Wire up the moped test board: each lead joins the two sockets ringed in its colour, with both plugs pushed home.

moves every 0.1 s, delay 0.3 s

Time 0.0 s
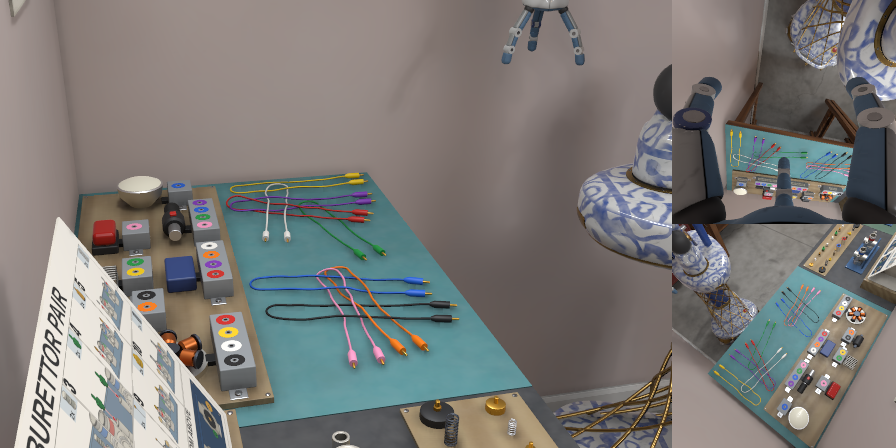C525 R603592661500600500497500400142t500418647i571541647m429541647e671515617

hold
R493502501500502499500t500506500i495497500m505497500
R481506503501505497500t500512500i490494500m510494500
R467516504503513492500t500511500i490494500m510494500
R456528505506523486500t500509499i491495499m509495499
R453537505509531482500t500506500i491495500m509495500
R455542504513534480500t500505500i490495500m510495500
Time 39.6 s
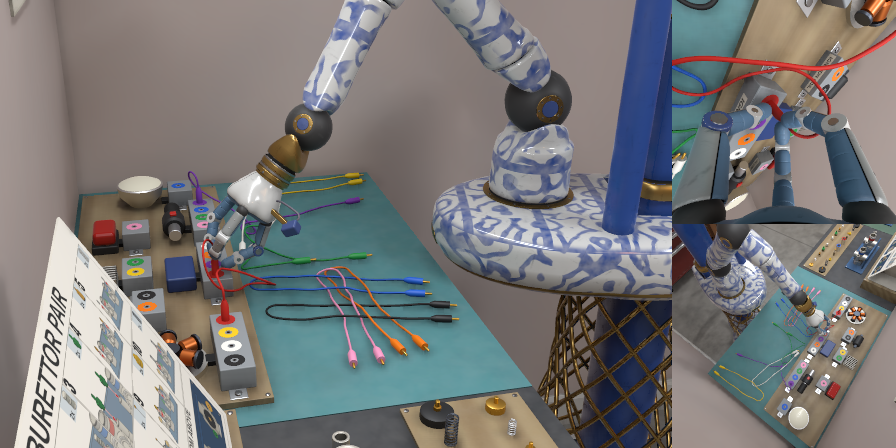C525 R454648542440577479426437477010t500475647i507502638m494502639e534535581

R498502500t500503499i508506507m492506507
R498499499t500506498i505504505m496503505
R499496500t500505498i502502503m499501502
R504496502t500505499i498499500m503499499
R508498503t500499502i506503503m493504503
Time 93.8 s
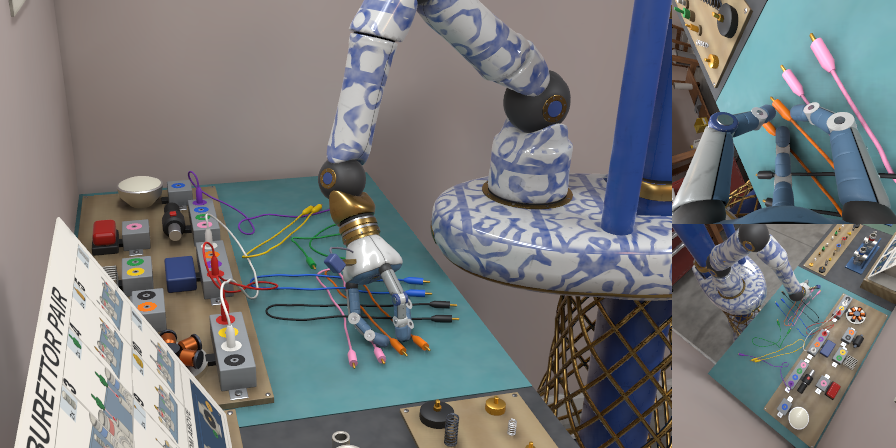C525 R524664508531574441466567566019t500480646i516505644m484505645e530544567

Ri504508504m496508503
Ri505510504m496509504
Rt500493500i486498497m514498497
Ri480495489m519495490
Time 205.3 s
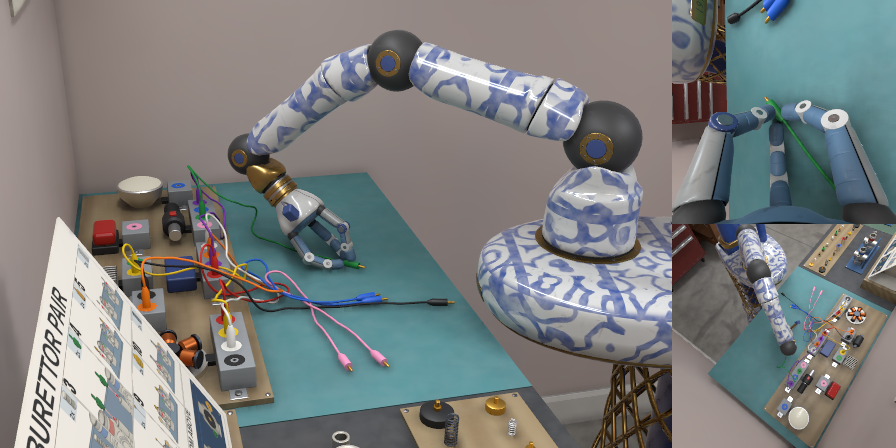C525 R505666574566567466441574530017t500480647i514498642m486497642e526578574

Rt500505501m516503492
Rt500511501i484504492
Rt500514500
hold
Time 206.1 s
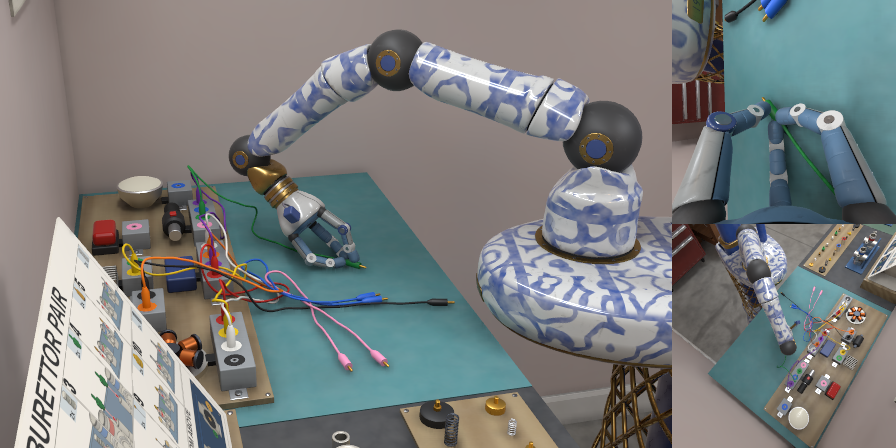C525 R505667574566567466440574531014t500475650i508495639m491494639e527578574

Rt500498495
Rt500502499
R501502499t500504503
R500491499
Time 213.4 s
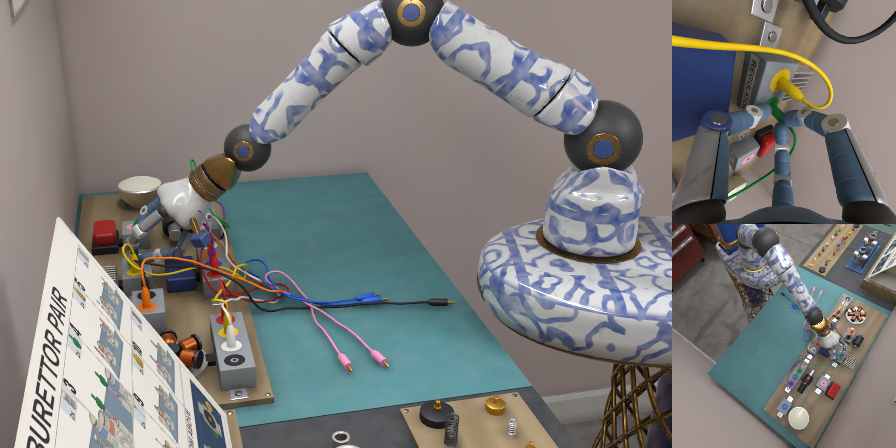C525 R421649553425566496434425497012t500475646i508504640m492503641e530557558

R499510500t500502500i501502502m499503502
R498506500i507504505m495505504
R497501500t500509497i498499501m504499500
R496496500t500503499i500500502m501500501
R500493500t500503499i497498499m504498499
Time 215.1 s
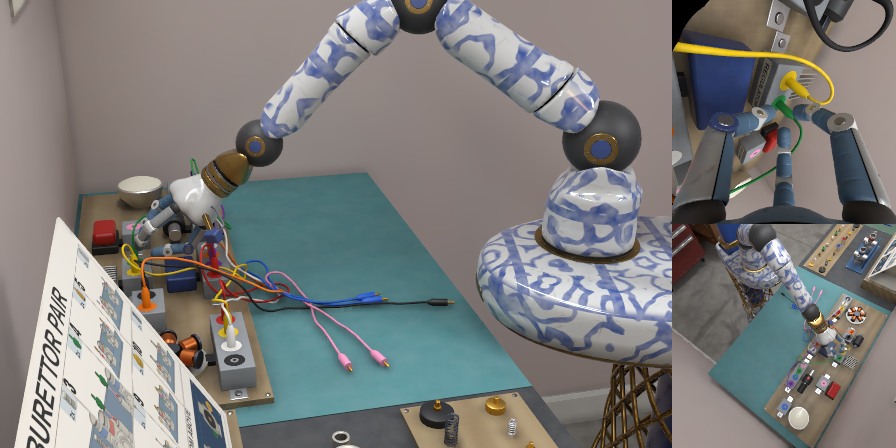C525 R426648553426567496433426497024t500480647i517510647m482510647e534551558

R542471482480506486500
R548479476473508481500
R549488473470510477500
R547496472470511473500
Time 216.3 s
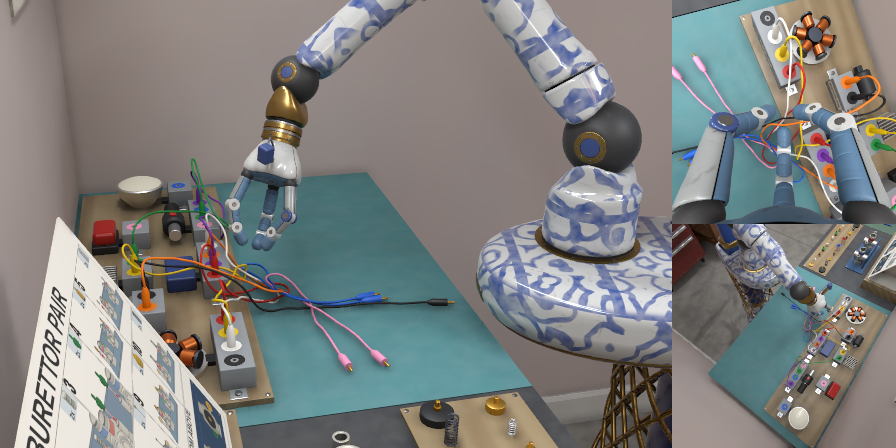C525 R477636525486583447424525560024t500480647i517510647m483510646e550537567

R534533470494508468500
R527533475496505476500
R518528482498502486500
R509520489500501495500
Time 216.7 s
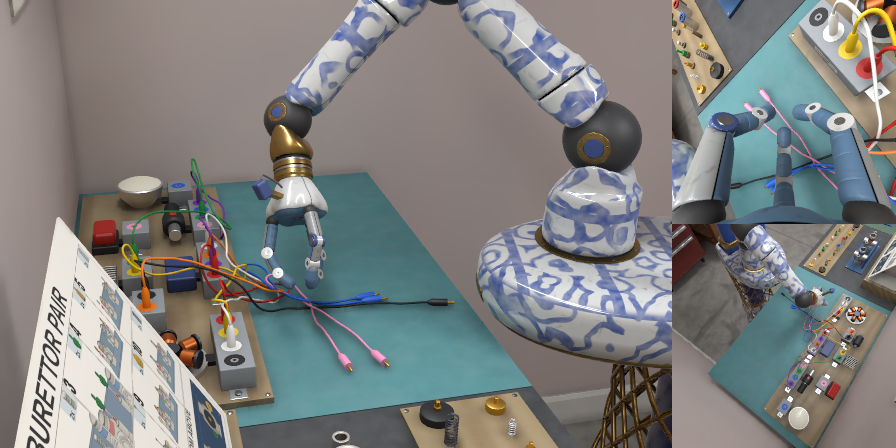C525 R495647512519573434460567563024t500480647i517510647m483510646e539548566

R504510495
hold
hold
hold
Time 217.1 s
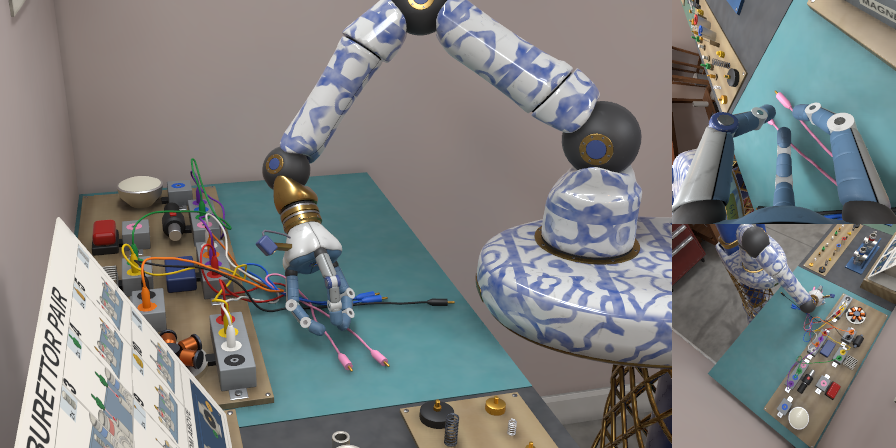C525 R501658505528567432475574562024t500480647i517510647m483510646e534554565

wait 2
R502505495499499500500
R504511490
R504513489
R504512490
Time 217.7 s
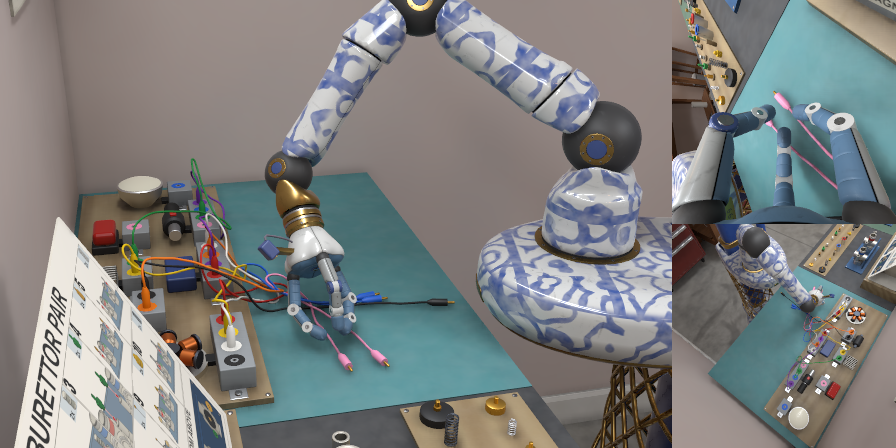C525 R502658504528567432474574562024t500480647i517510647m483510646e533555565

R503515493
R502519496
R501515499i501504501
R501511498i502510503m497506504
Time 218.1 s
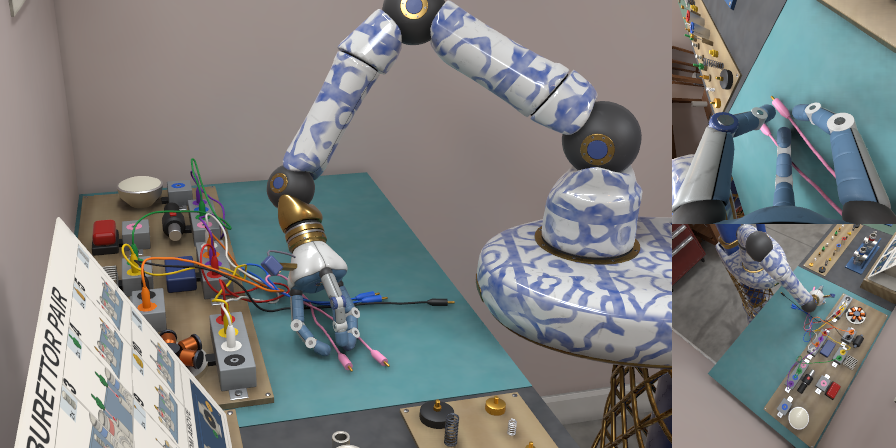C525 R503664500529567431474575561023t500480647i517509647m483509646e531559564

Ri504514505m495511506
Ri505516506m494514506
Ri506519506m493516506
Rt500492500i485502497m515502497
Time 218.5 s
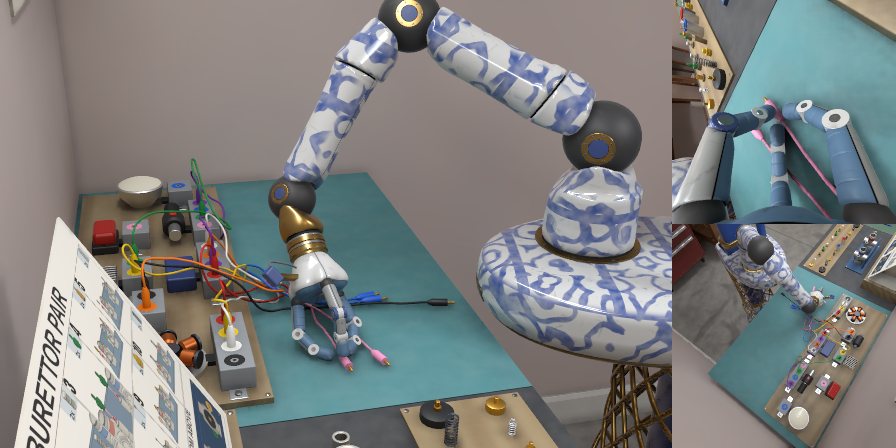C525 R503666500529567431474575561017t500480647i514498642m485498642e530560564

Rt500494500i479498488m522498488
hold
Ri488501492m512500492
Rt500501500i488503494m513501493
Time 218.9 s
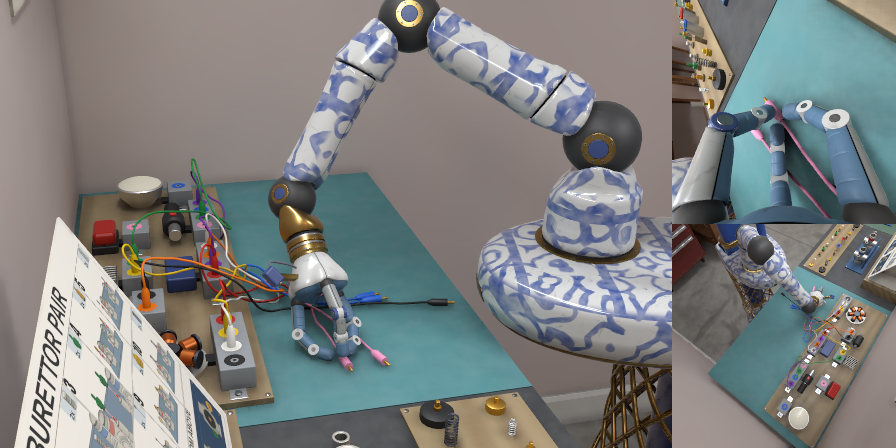C525 R503667500529567431474575561014t500476647i510497641m490497641e530561564

hold
Rt500504499m512502494
hold
hold
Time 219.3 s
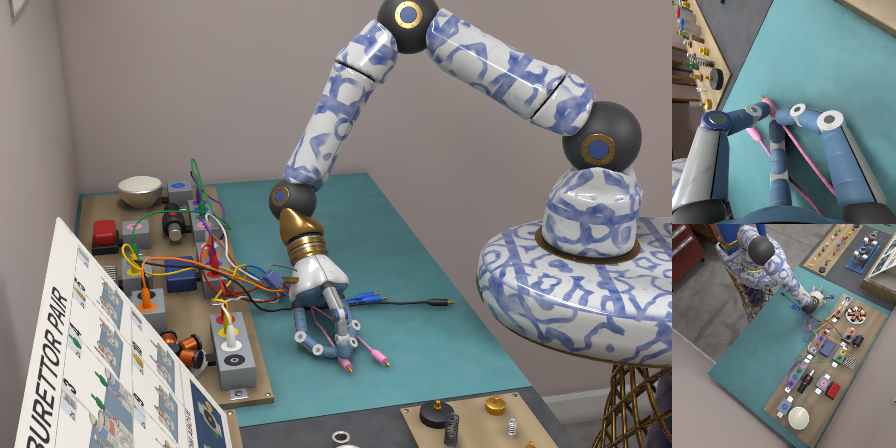C525 R503667500528567432474574562014t500473647i508494638m493494638e530561564

hold
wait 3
R499492502
R496480507500499501500
R489467518501498508500t500499500
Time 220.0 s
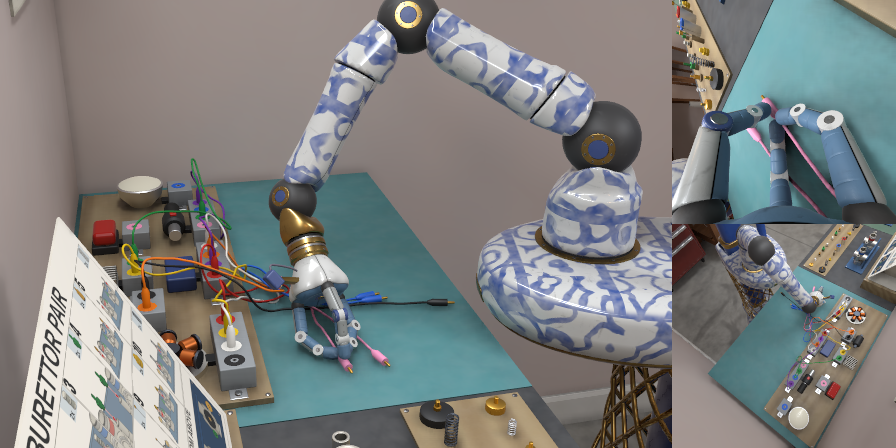C525 R503667500528567432474574562013t500475647i508494638m494494638e530561564

R483462530503497515500i486500492m514499492
R478462538505495520500i484499490m515498490
R474466543508493524500m516498489
R472470546510491526500i483498489m517498488
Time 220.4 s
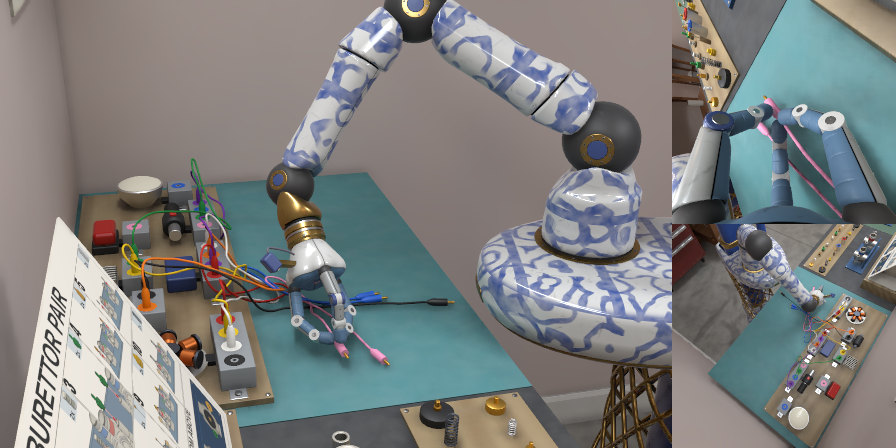C525 R500658505524570433467571562010t500476646i508497639m494497639e537550566

R471474547511490527500i482498489m518498488
R470477548514489527500
R470480549516488528500
R470482549518487527500
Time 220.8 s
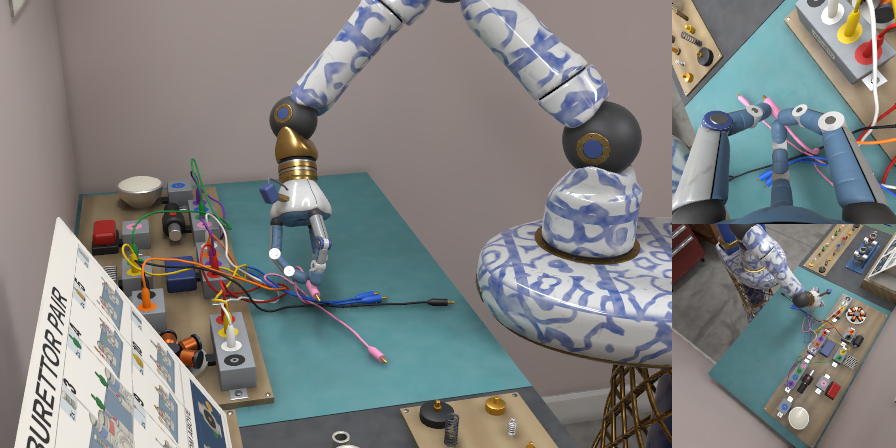C525 R488644524503583444439546564011t500475647i508497639m494497639e549538568

R469484550520487526500
R468487550522488525500
R468490550523488523500
R467492550523488520500
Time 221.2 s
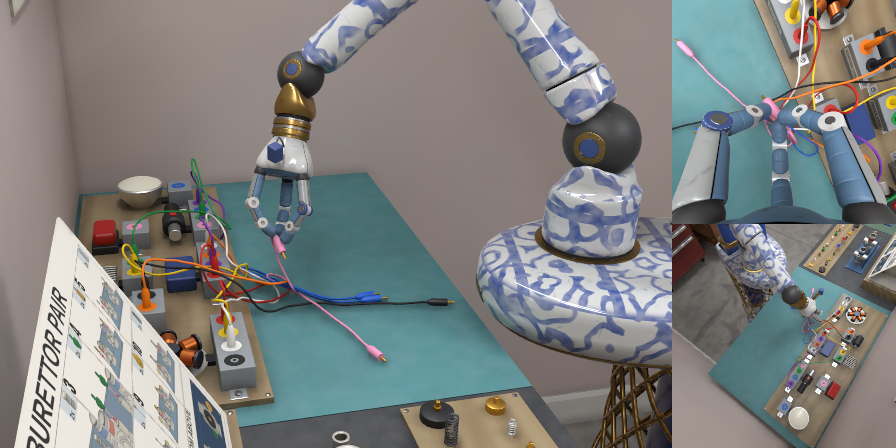C525 R475635545477590462417502556011t500475647i507497639m494497639e557533568

R466496550523489518500
R465501550523491516500
R465507548521492514500
R468517542517494511500
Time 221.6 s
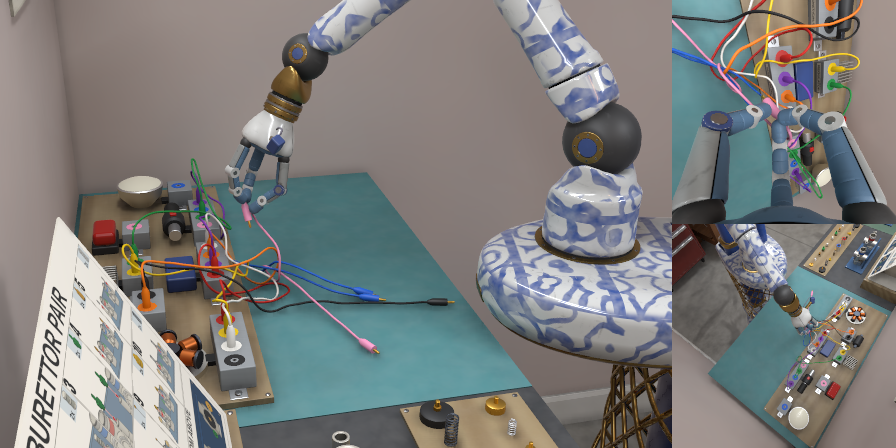C525 R460631568453587485415460534011t500475647i507497639m494497639e557533571

R472525535513497507500
R480525521507499504500
R489522508
R497513502
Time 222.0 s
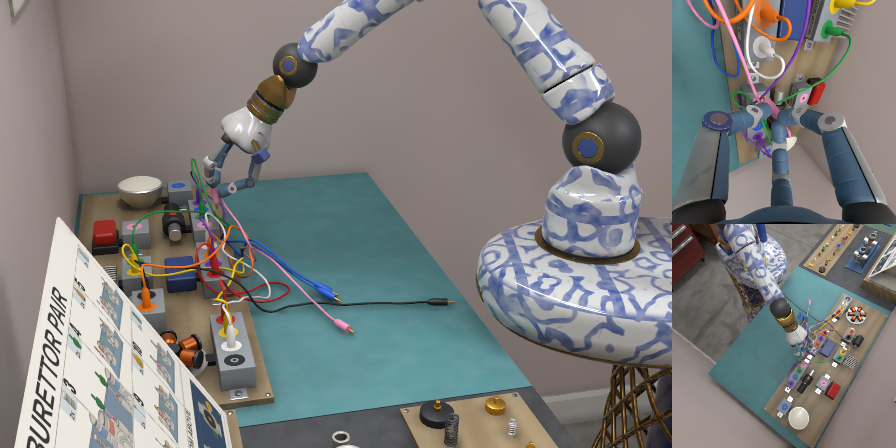C525 R446635587439579502421439511011t500475647i507497639m494497639e549542575

hold
R500501499
hold
hold
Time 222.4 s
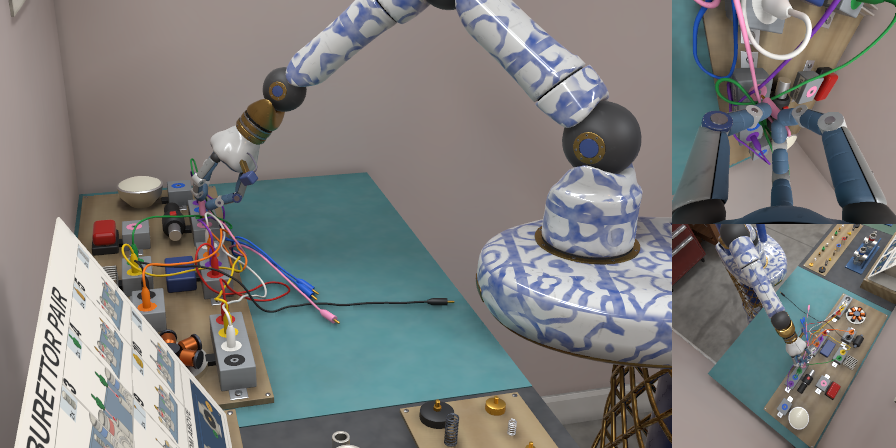C525 R441642591437578505423437508011t500475647i507497639m494497639e546546576

hold
hold
hold
hold
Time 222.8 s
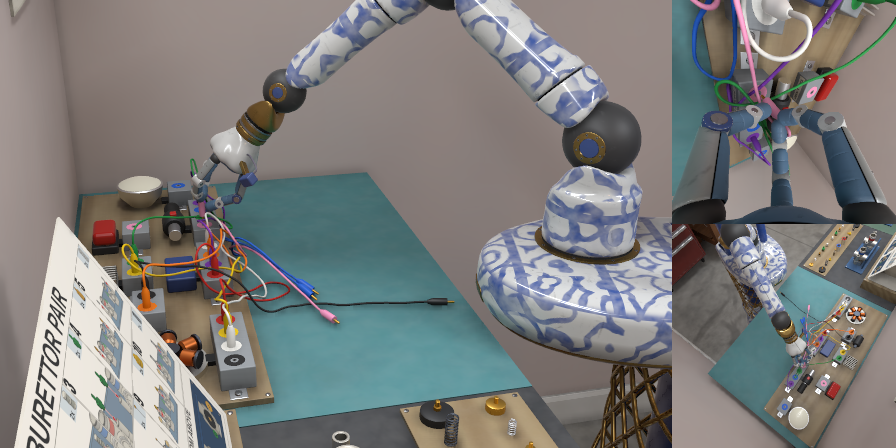C525 R441642591437578505423437508011t500475647i507497639m494497639e545546576

hold
hold
hold
R500501500501500503500
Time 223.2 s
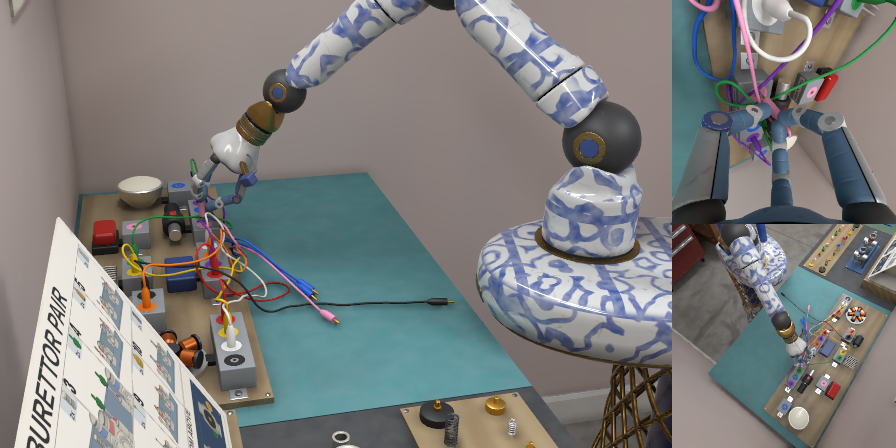C525 R441642591437578505423437508011t500475647i507497639m494497639e545546576

R500502499502500506500
R500503499
R500504500
R501503501
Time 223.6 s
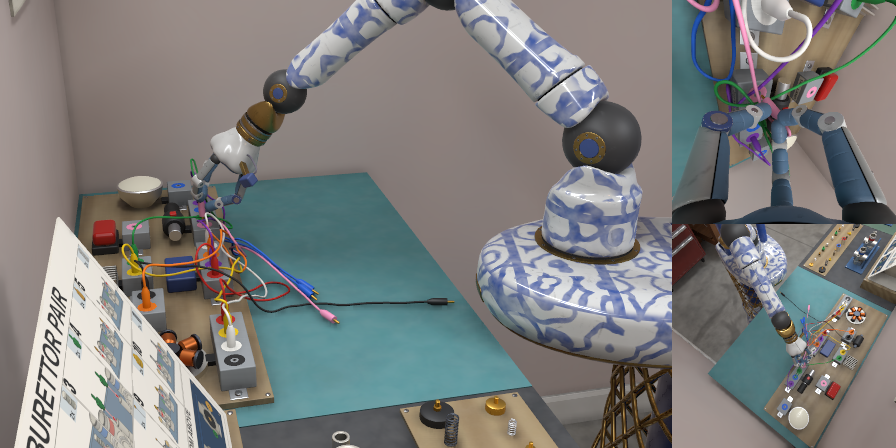C525 R441643591435576506424435507010t500475647i507497639m494497639e546546576

R503501502
R509499506
R516500510
R520500513
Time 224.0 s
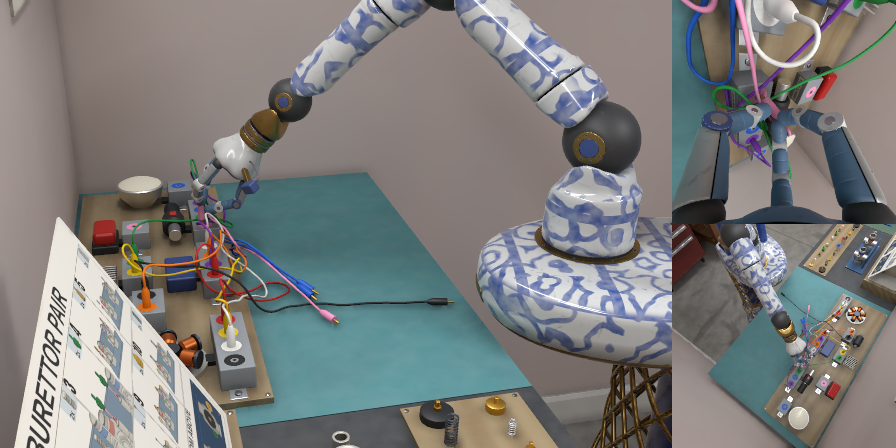C525 R441644591433574506426433507010t500475647i507497639m494497639e546546577

R520499512
R513500508
R503500502
R492500496
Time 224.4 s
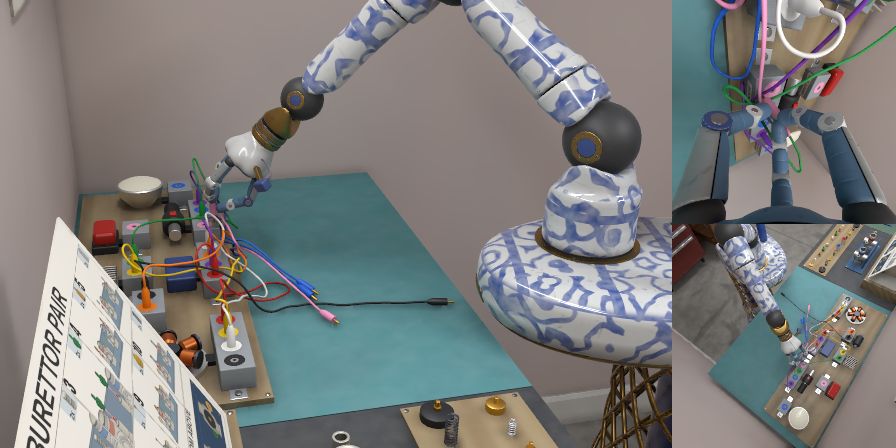C525 R448644595433574507426433507010t500475647i507497639m494497639e552544582

R485499491
R484499490
R485499490
R489499494i482498489
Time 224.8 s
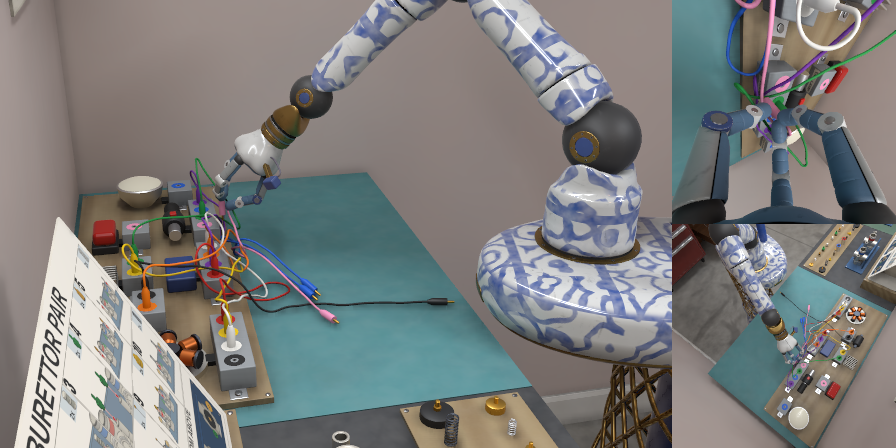C525 R448644596433574506426433507010t500475647i507496639m494497639e550545581

R493499496m519498488
Rt500501500i482498488m519498487
Ri481498488
Rt500500501
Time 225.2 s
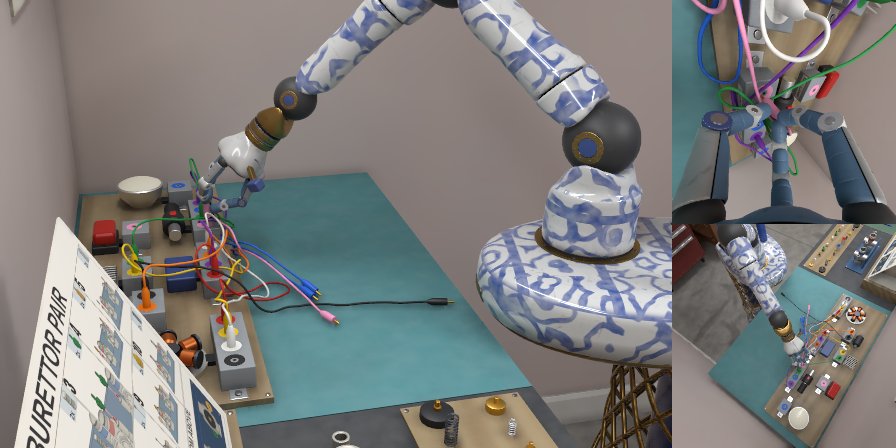C525 R443643592433574506426433507010t500475647i507496639m494497639e547546577

Rt500499500
hold
hold
hold
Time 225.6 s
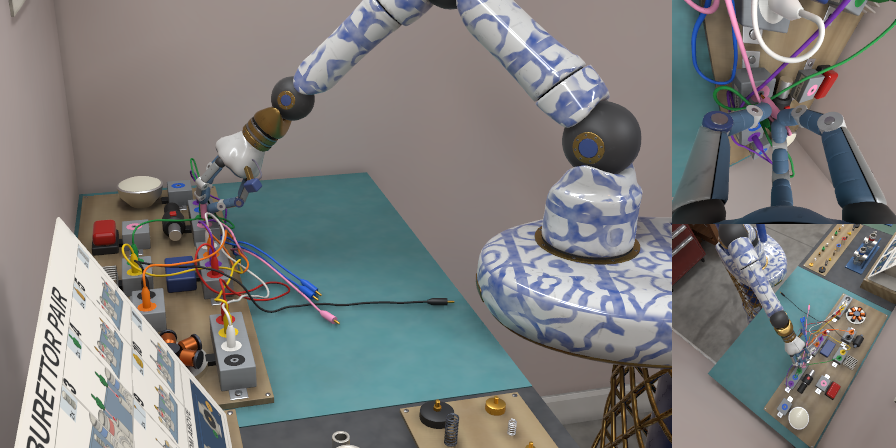C525 R442643592433574506426433507010t500475647i507496639m494497639e546546577

hold
hold
hold
hold
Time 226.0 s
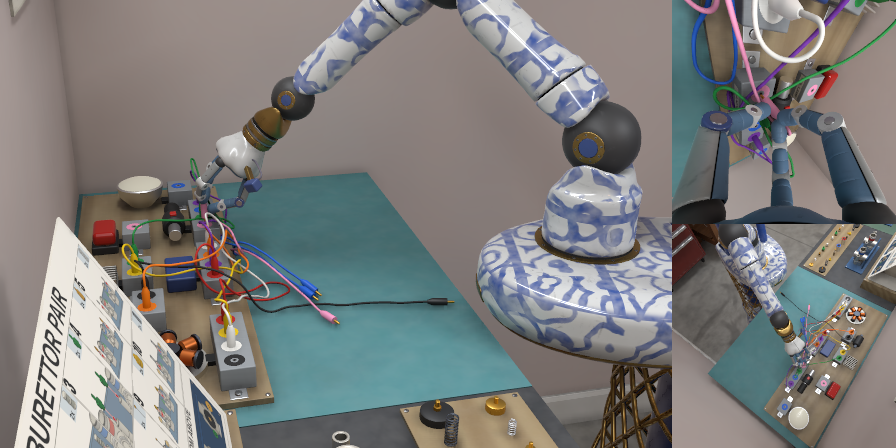C525 R442643592433574506426433507011t500474647i507496639m494497639e547546577

hold
R499498499501500501500
hold
R499500499
R500503500
R501503501
R503501502
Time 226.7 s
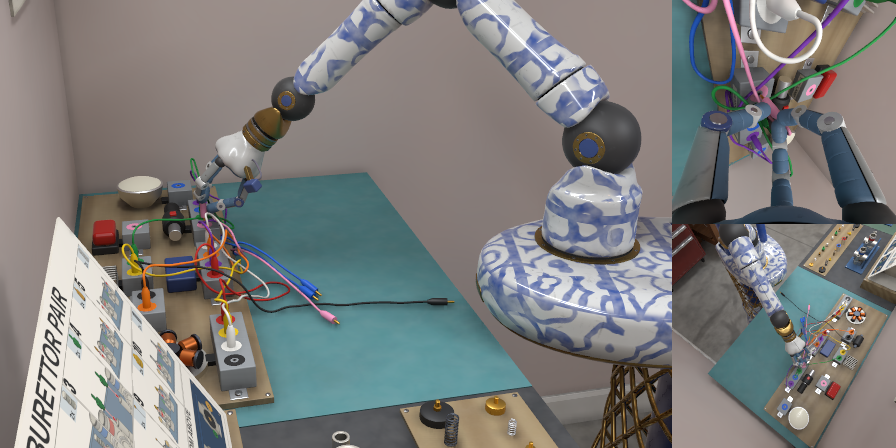C525 R442643591433574507427432506011t500474647i507496639m494497639e546546576

R510500508
R518500514
R522499517
R521499516
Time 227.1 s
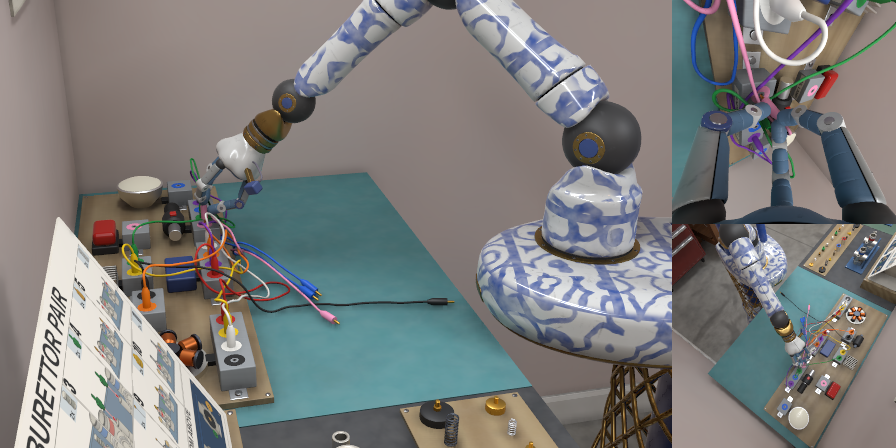C525 R443644592433574507427432506011t500474647i506496639m494497639e547545578

R514500511
R504500503
R491500493
R482500486
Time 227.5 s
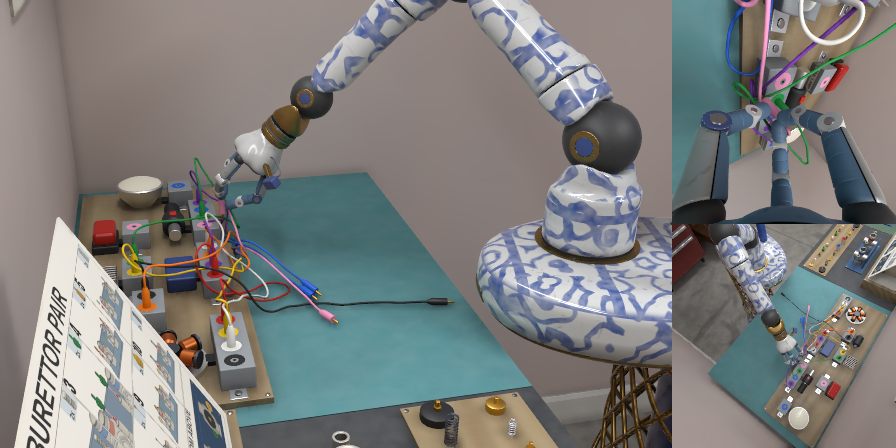C525 R451644599433574507427432506011t500474647i506496639m494497639e554544584

R479499484
R481499486
R487499490
R493498494
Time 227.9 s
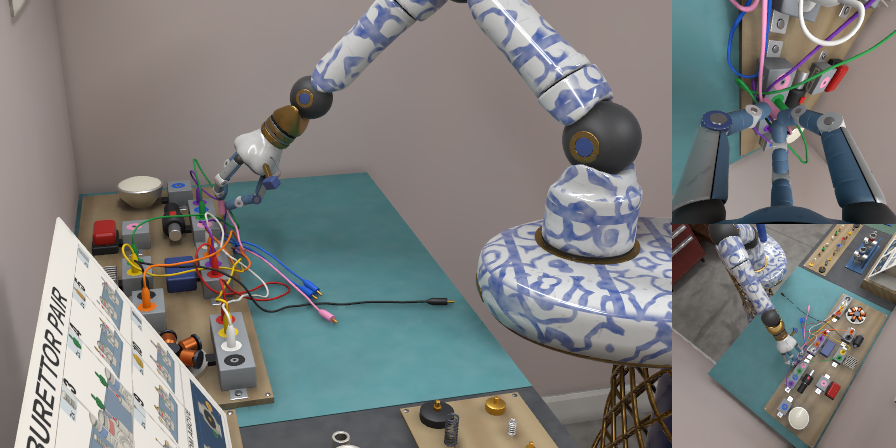C525 R447644595433574507427432506011t500474647i506496639m494497639e549545580

R497498498
hold
hold
hold
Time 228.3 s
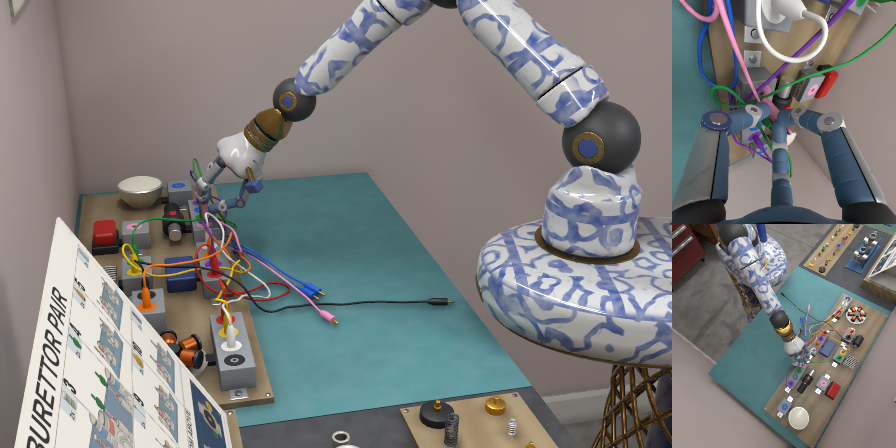C525 R442643592433574507427432506011t500474647i506496639m494497639e546546577

hold
hold
hold
hold
